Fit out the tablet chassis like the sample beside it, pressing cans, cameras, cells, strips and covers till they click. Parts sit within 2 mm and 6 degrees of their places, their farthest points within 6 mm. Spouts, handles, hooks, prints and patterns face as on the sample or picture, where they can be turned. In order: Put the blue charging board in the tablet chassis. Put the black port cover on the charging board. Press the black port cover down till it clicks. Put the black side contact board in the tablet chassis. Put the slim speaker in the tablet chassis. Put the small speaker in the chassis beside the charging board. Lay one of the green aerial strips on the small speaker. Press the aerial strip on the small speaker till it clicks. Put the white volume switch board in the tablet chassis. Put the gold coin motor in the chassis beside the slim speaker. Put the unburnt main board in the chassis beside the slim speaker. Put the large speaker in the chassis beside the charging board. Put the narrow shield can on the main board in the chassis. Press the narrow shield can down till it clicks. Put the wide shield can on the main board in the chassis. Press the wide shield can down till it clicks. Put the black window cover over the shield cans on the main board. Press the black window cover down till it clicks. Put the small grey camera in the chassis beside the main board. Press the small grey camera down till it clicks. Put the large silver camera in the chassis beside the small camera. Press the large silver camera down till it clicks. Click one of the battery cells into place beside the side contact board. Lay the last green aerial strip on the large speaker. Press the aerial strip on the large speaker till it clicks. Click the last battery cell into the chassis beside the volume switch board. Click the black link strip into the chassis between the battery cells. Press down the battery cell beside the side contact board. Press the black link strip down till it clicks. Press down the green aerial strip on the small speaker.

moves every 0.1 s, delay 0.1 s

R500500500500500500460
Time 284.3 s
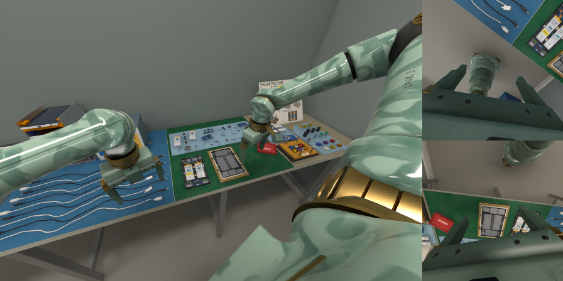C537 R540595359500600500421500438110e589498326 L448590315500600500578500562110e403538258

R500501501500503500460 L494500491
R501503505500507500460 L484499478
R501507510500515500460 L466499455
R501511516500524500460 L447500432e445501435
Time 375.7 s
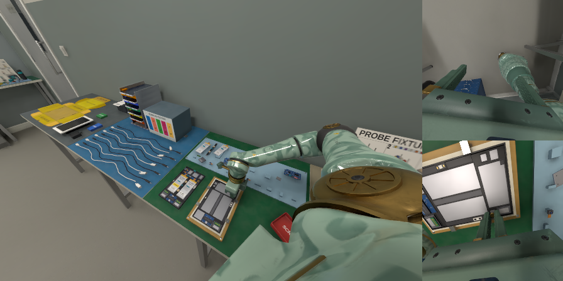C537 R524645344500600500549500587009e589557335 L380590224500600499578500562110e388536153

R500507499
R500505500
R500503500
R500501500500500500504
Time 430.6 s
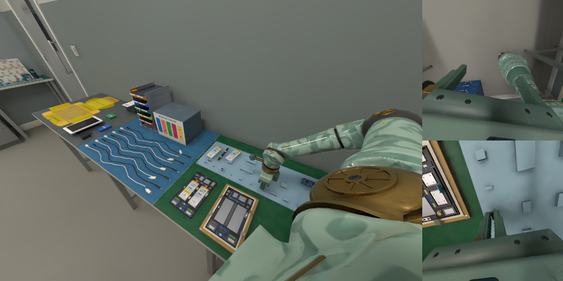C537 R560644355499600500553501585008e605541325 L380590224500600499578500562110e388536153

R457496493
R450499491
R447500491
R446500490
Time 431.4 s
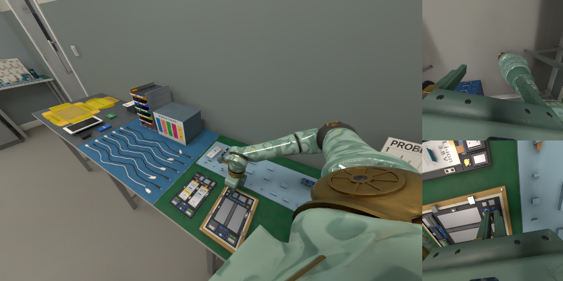C537 R524642348500600500553500585008e589556336 L380590224500600499578500562110e388536153

R490506497
R497503499
hold
R500500500
hold
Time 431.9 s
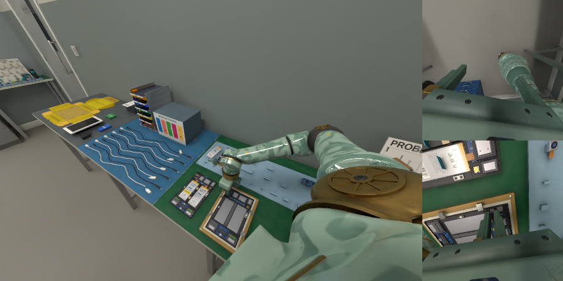C537 R518645347499600500553500585008e584560338 L380590224500600499578500562110e388536153

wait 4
R500504499
R500508499500499500500
R500508499
R501506499500500500505
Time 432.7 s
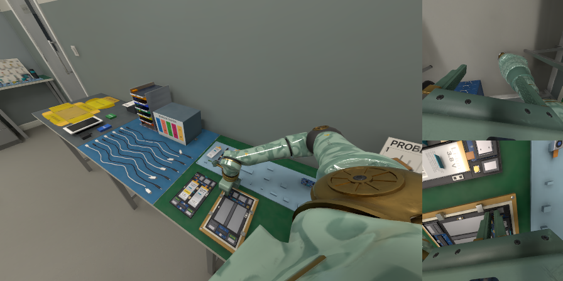C537 R518647347499600500552501585008e583561338 L380590224500600499578500562110e388536153

hold
hold
R500501500
hold
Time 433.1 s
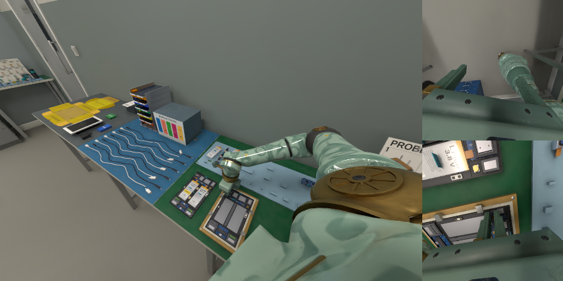C537 R518648347499600500552500585009e583561338 L380590224500600499578500562110e388536153

hold
R500499500
R500495500
R500492500
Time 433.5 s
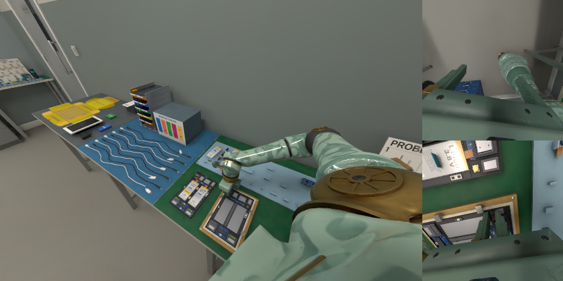C537 R518648347499600500552501585013e583561338 L380590224500600499578500562110e388536153

R499494501
R498498501
hold
hold
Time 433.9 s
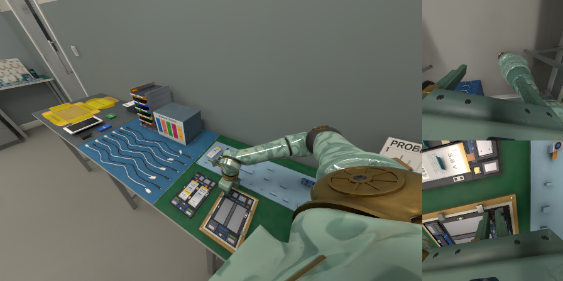C537 R518646347499600500553501585013e583561338 L380590224500600499578500562110e388536153

R500499500500500500487
hold
hold
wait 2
R501503500
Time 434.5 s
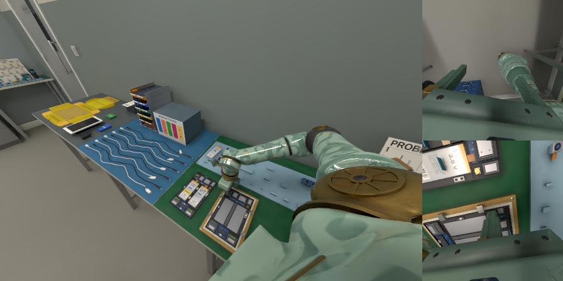C537 R518646347499600500553501585000e583561338 L380590224500600499578500562110e388536153

R501506500e497499502
R500511500e495502502
R500514500
R500515500
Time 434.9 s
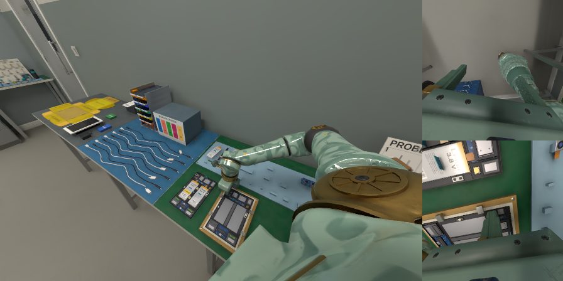C537 R518647348499600500553500585000e582560339 L380590224500600499578500562110e388537153

hold
R500509500
R500503500
R500502500
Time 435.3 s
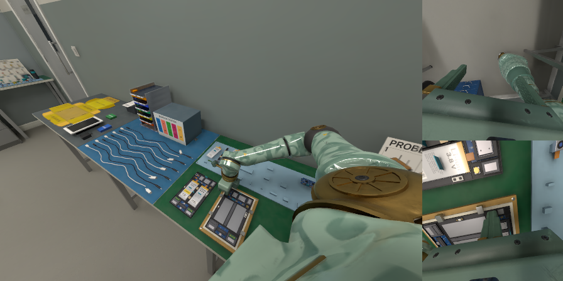C537 R518647348500600500553500585000e582561339 L380590224500600499578500562110e388536153

hold
hold
hold
R500498500
R500493501
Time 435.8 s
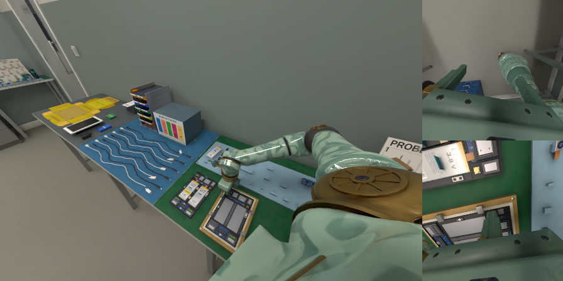C537 R518647348500600500553500585000e582560339 L380590224500600499578500562110e388536153

R499488506
R499487512500500500517
R498491522
R497495532
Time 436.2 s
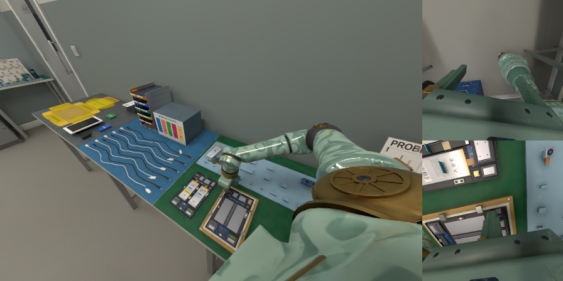C537 R518643350499600500552501585006e583559339 L380590224500600499578500562110e388536153

R495498540500499500500
R495499544
R495500545
R496500544
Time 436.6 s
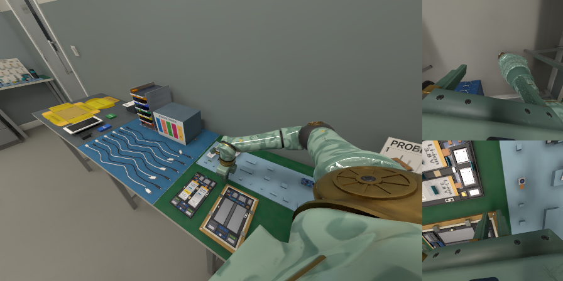C537 R516642365499600499552501586017e578559341 L380590224500600499578500562110e388536152

R497501539
R497502531
R498503522
R499503513501499500500
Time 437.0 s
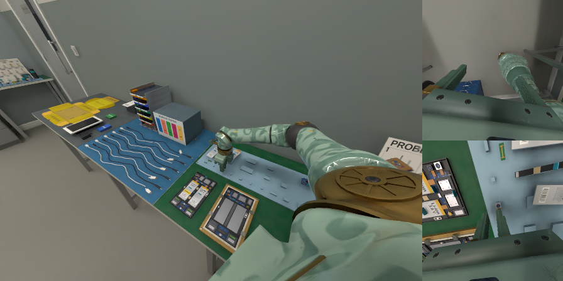C537 R514643381499600499552501586017e569561344 L380590224500600499578500562110e388536152

R500503506
hold
hold
hold
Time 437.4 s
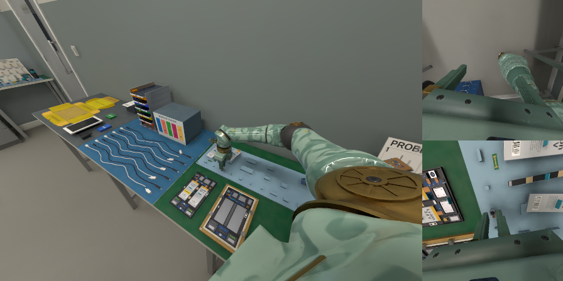C537 R514644385499600500551501586017e567562344 L380590224500600499578500562110e388536153

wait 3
R500503499
R500507499500501500500
R500507500
R500505500
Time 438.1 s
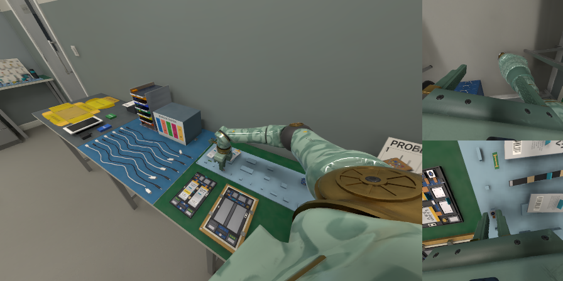C537 R514645385499600500551501586017e567562344 L380590224500600499578500562110e388536153

R500503500
R500502500
hold
hold
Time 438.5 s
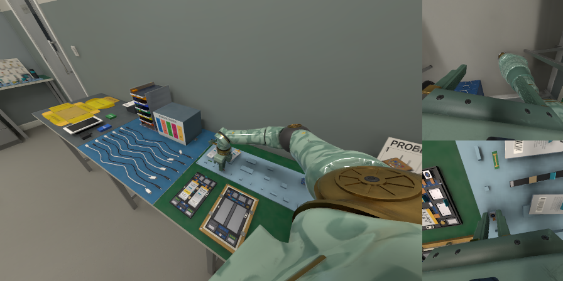C537 R513647385499600500552501586017e566563344 L380590224500600499578500562110e388536153

hold
R501500499500500500493
hold
hold
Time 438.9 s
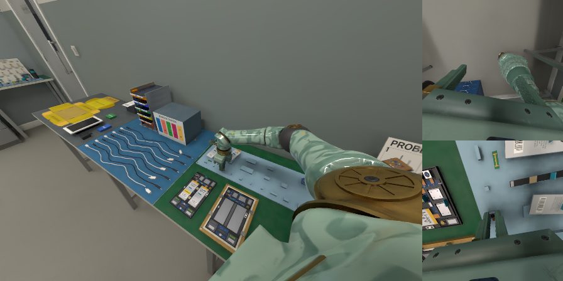C537 R514647385499600500552501586012e566563344 L380590224500600499578500562110e388536153

hold
R500499500500500500497
R500497500500500500507
R501492497
R502486490
R504486479
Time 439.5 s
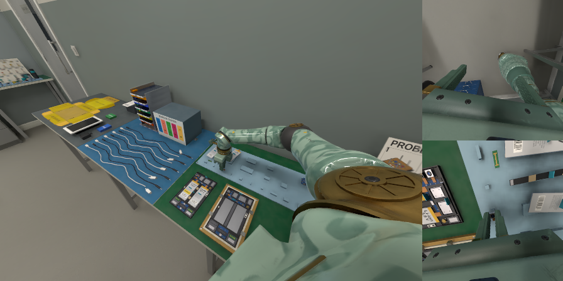C537 R514645384499600500552501586012e567562344 L380590224500600499578500562110e388536152

R506491467
R508496456
R509499449
R509500450499501500500
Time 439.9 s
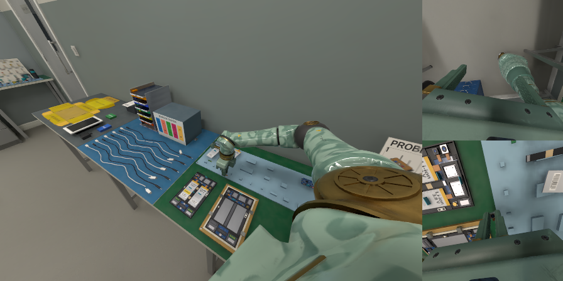C537 R517641369499600500552500586012e576559342 L380590224500600499578500562110e388536153

R508502456
R506504467
R504507478
R502506488
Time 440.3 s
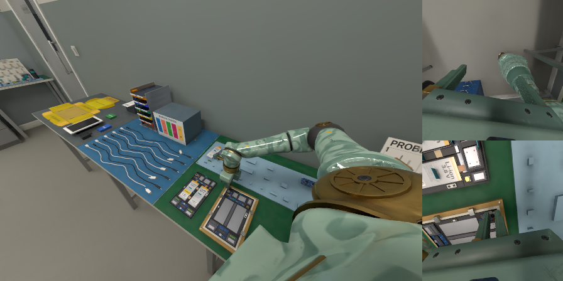C537 R520643353499600500552500585012e584558338 L380590224500600499578500562110e388536153

hold
hold
R500500500
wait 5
R500504500
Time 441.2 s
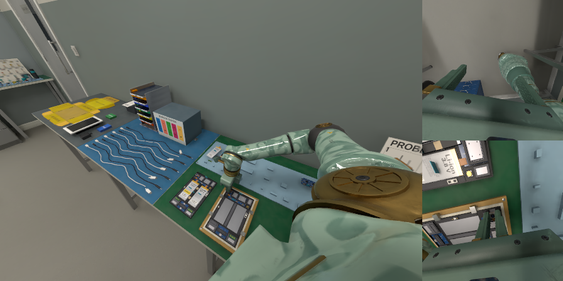C537 R520644351500600500552501585012e584558338 L380590224500600499578500562110e388536153

R500508500
R500508499
R500505499500500500510
R500502500500500500504
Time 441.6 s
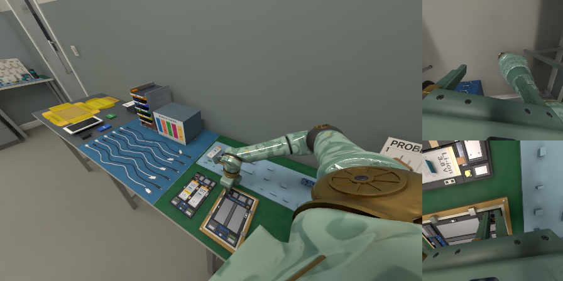C537 R520647351500600500552501585017e584560338 L380590224500600499578500562110e388536153

hold
hold
hold
R500498500
R501495500
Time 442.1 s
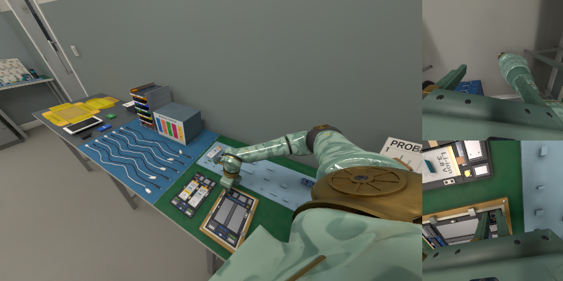C537 R520647351500600499552501585016e583560338 L380590224500600499578500562110e388536153

hold
hold
hold
R500500499500500500484
hold
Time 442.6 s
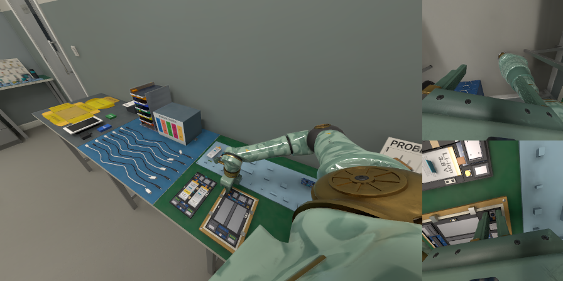C537 R520646351500600500552501585016e584559338 L380590224500600499578500562110e388536153

hold
hold
R500501500
R500504500
R500508500
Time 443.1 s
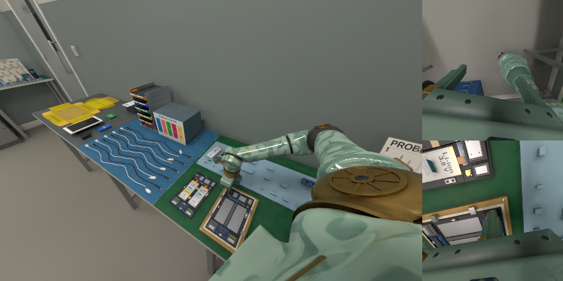C537 R520646351500600500552501585000e584559338 L380590224500600499578500562110e388536153

R500512500
R501516500
R501517499500500500500
R501513499
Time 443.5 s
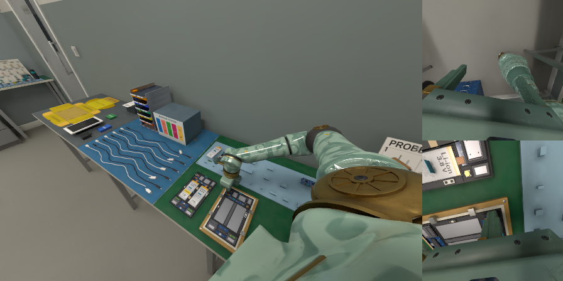C537 R520647352499600500553500585000e583560339 L380590224500600499578500562110e388537153

R501507499
R501503499
hold
hold
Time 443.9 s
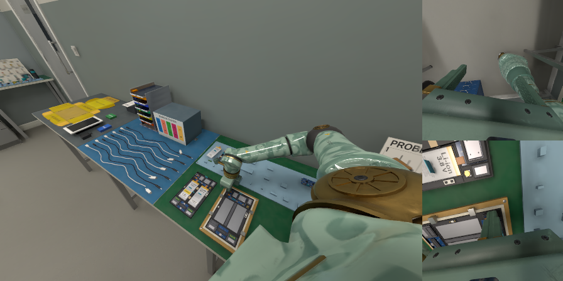C537 R520647351500600500553500585000e584560338 L380590224500600499578500562110e388536153

hold
hold
R501498500
R502493500
R507488500
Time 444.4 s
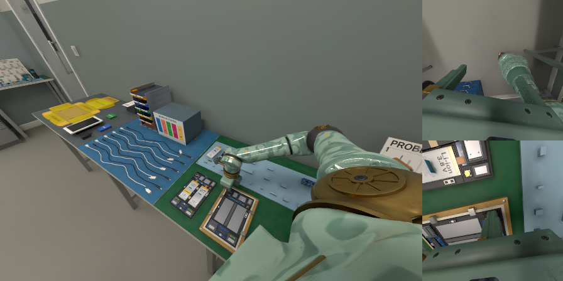C537 R520647351500600500553500585000e584560338 L380590224500600499578500562110e388536153

R514486500
R527490501
R539495502
R550495503
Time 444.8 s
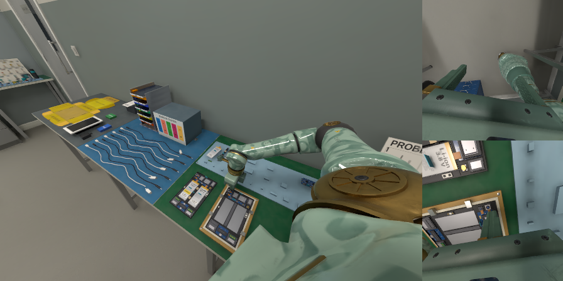C537 R526642352499600500553500585000e589555336 L380590224500600499578500562110e388536153

R554491503
R555488503
R556487502
R556487503500501500500
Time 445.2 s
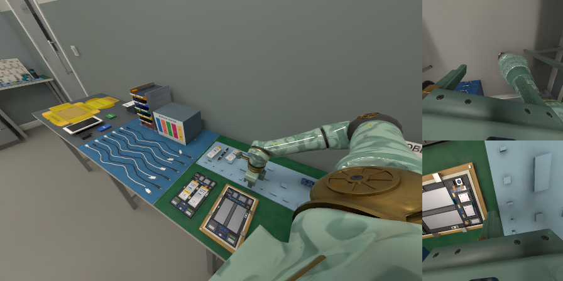C537 R547639353499600500553500585000e602544327 L380590224500600499578500562110e388536153

R555488503
R548489503e516478477
R539491502e512485481
R526494501e507490488
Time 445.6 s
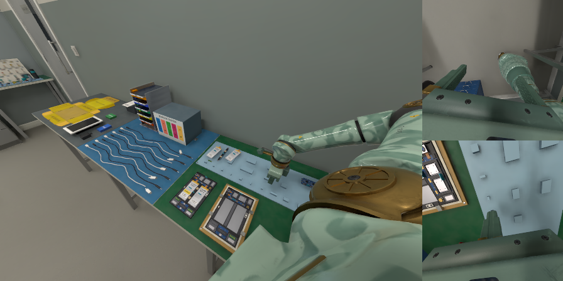C537 R569634354499600500553500585000e610531318 L380590224500600499578500562110e388536153

R516496501
R507498500
hold
R500500500
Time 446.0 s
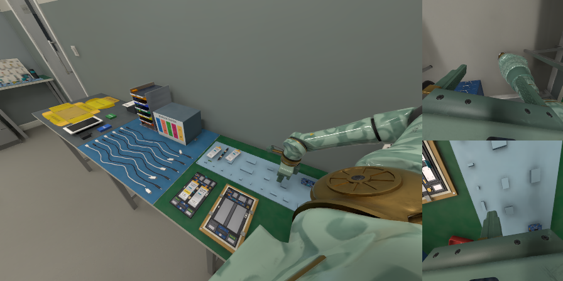C537 R577632355499600500553500585000e612529314 L380590224500600499578500562110e388536153

hold
B501500500
B503502500
B508505500
B513508500
B519511500
